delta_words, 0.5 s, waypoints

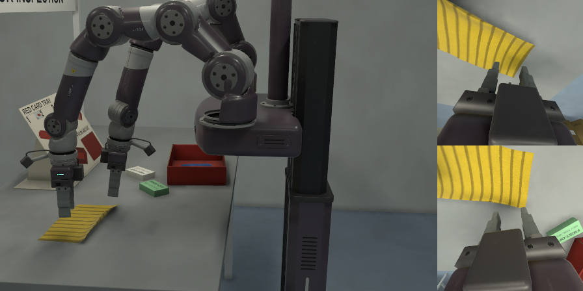R -293 507 1395, -16 99 1, -14 -4 99, 46. L -383 506 1241, -1 100 0, 11 0 -99, 46. Base. Camera 580, 0 26 97, 100 -1 0

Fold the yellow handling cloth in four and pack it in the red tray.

R left 37 down 16 near 73 tipnear 2 cw 18 tipleft 6 L left 37 down 16 away 95 cw 15
